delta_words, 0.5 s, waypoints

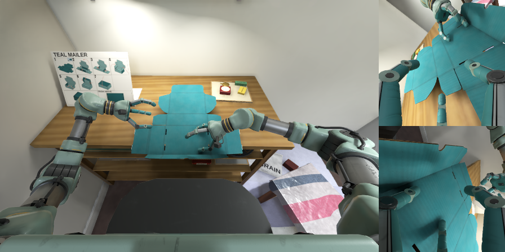R 27 525 361, -80 59 0, -43 -59 68, 99, tips 0 -57 147, 50 29 147, -49 30 147. L -186 457 452, 90 41 16, 2 33 -94, 100, tips 0 58 147, 50 -29 147, -50 -29 147. Base. Head 0 50. Camera 569, 0 77 64, 100 0 0

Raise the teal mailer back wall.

R down 6 away 3 tipnear 1 open 3t500496500i500500500m499499500 L right 35 down 52 away 18 tipnear 7 ccw 8 tipright 4 open 1t500500500i500500500m500500500 B500500500
